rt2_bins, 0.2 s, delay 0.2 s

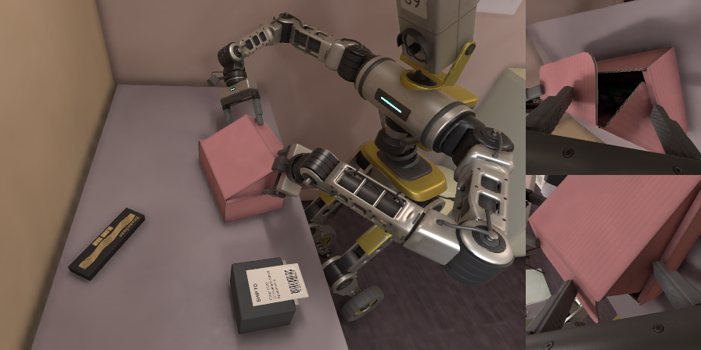R 406 -229 128, 4 71 -70, 52 -62 -59, 96. L 418 -19 128, -4 -71 -71, 59 55 -58, 97. Base. Camera 775 459 676, -40 -60 -69, -88 46 12

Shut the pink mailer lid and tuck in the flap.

0 148 118 137 130 126 128 17 128 128 128 128 128 128 30 128 128 128
